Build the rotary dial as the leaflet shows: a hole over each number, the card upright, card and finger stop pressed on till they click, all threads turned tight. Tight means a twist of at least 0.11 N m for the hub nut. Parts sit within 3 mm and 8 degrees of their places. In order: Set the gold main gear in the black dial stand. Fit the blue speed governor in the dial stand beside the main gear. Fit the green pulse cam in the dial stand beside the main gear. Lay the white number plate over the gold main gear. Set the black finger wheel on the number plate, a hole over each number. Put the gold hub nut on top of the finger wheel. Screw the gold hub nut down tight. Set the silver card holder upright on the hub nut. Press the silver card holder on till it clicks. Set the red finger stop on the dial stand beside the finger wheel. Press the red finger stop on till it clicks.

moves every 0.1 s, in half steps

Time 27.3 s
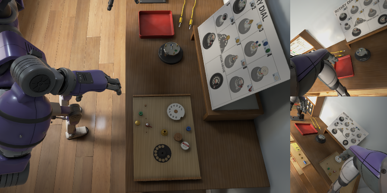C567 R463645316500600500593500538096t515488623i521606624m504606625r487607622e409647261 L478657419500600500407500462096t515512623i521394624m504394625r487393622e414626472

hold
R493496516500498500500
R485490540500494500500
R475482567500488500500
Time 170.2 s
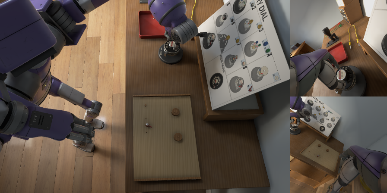C567 R449633283500600500600500495096t515488623i521606624m504606625r487607622e397622225 L534695402499600500520500402027t515482624i515424625m506456575r490460567e488628427

L500514500t500498500i500502500
L500510500t500496499i500506499
L500506500t501488498i501513498m500500497r500500497
Lt500499500i500501500m500500501r500500501
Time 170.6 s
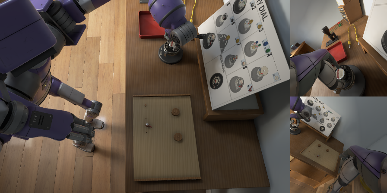C567 R449633283500600500600500495096t515488623i521606624m504606625r487607622e397622225 L534698402499600500520500402020t515478624i516429625m506457573r490460565e488630427

Lt500495500i500504500m501500500r500500499
Lt500503501i499496501m500500502r500500502
hold
Lt500499500i500501500
Lt500496499i500505499m500500498r500500498
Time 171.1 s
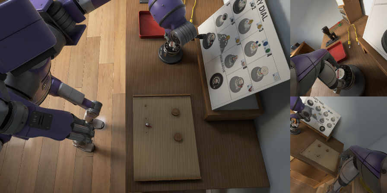C567 R449633283500600500600500495096t515488623i521606624m504606625r487607622e397622225 L534698402499600500520500402022t515479624i515427626m506457574r490460566e488630427

Lm500500497r500500497
Lt500496500i499500500m500500501r500500501
Lt500497500i500503500m500500501r500500501
Lt500498500m500500499r500500499
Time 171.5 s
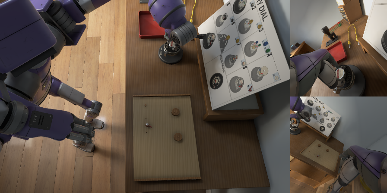C567 R449633283500600500600500495096t515488623i521606624m504606625r487607622e397622225 L534698402499600500520500402018t515476624i515429625m506457573r490460565e488630427

Li501505499
Lt500497499m500500497r500500497
L500498500r500499498
L500496500
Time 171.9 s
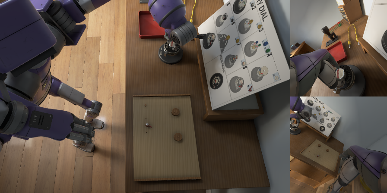C567 R449633283500600500600500495096t515488623i521606624m504606625r487607622e397622225 L534698402499600500520500402018t515476624i515430625m506457570r490460562e488630427

hold
L500496500
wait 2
Lm500500499
Lt500498500i500502500
Lt500501500i500499500m500500501
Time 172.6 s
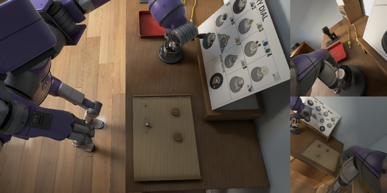C567 R449633283500600500600500495096t515488623i521606624m504606625r487607622e397622225 L534697402499600500520500402018t515477624i515430625m506457569r490459562e488629427

Lm500500501
Lt500502500i500498500
Lt500502500i500498500
Lt500503500i500497500
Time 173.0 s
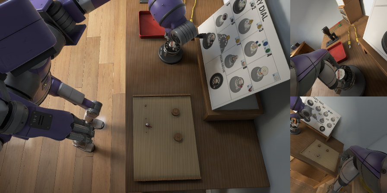C567 R449633283500600500600500495096t515488623i521606624m504606625r487607622e397622225 L534697402499600500520500402022t515479624i515427625m506457570r490459562e488629427

Lm500500501r500500501
Lt500502500m500500502r500501503
Li500499500m500500503
Lt500501500r500501503
L499484496500504500500m500500502e498488499
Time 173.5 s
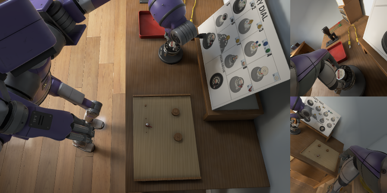C567 R449633283500600500600500495096t515488623i521606624m504606625r487607622e397622225 L534697402499600500520500402025t515481624i515425625m506457573r490460565e488629427

L498458490500510500500e492472500
L492456475500528500500
L486478458500550500500
L482496447500564500500
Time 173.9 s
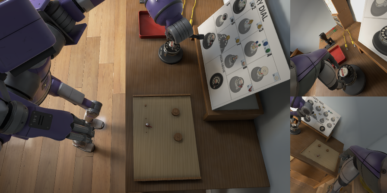C567 R449633283500600500600500495096t515488623i521606624m504606625r487607622e397622225 L532690396500600500499500400025t515481624i515425625m506457574r490460566e487624427

L481502443498568500500
R500500500 L480502441498568500500e495492503
L481504443500568500500e494488501
L481506443500570500500e496504509
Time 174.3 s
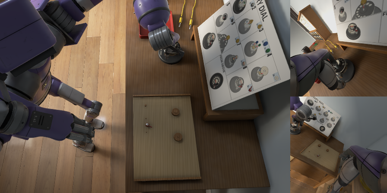C567 R449633283500600500600500495096t515488623i521606624m504606625r487607622e397622225 L528691384500600500448500414025t515481624i515425625m506457574r490460566e486623428

L483504442498570500500e497518515
L483504444498568500500e497514513
L480504441498568500500e496508511
L480504441498568500500e497518515
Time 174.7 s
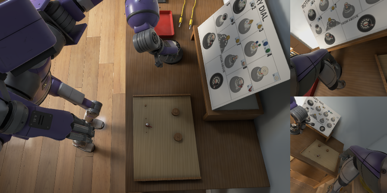C567 R449633283500600500600500495096t515488623i521606624m504606625r487607622e397622225 L524691371499600500412500452025t515481624i515425625m506457574r490460566e485625430

L481504443498570500500e496520517
L481504445498570500500
L481504443498570500500
L480506441498568500500
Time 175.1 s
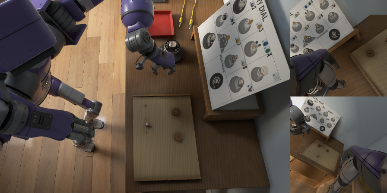C567 R449633283500600500600500495096t515488623i521606624m504606625r487607622e397622225 L520692360499600500400499498025t515481624i515425625m506457574r490460566e484629433

L483504442498568500500
L483504442498570500500e500500500
L483504442498570500500
L482504440498570500500
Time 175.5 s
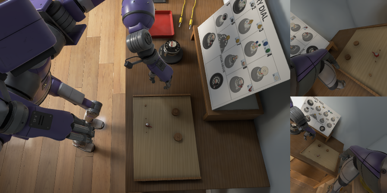C567 R449633283500600500600500495096t515488623i521606624m504606625r487607622e397622225 L515693345499600500416499554025t515481624i515425625m506457574r490460566e485629432

L483506442498568500500
L483506442498570500500e516500472
L483504442498568500500e519496465
L480504441498570500500
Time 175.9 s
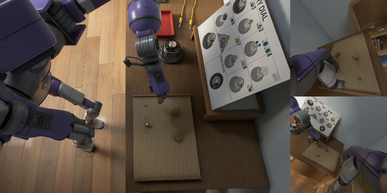C567 R449633283500600500600500495096t515488623i521606624m504606625r487607622e397622225 L511694332500600500455500589025t515481624i515425625m506457574r490460566e489629426

L481504443498570500500
L483504442500570500500
L483506442500570500500
L483506442498568500500
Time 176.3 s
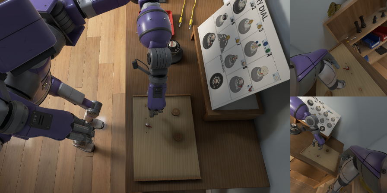C567 R449633283500600500600500495096t515488623i521606624m504606625r487607622e397622225 L507695321499600500499499600025t515481624i515425625m506457574r490460566e495635414

L481506445498566499500e524538427
L483518455498556499500e517528432
L489532470500538500500e511526448
L496528484500520500500e506526472
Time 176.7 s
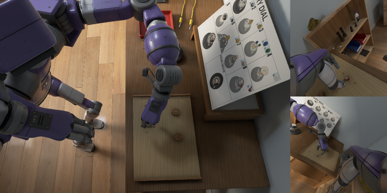C567 R449633283500600500600500495096t515488623i521606624m504606625r487607622e397622225 L503699310499600500545501589025t515481624i515425625m506457574r490460566e499642400

L499514496e502514491
hold
L500500500
hold
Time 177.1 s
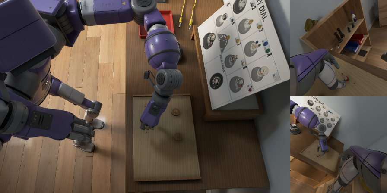C567 R449633283500600500600500495096t515488623i521606624m504606625r487607622e397622225 L503701309499600500547501588025t515481624i515425625m506457574r490460566e499644399

hold
Lt500497500i499503500
Lt500495500i499504500
Li500505500
Lt500496500i500505500
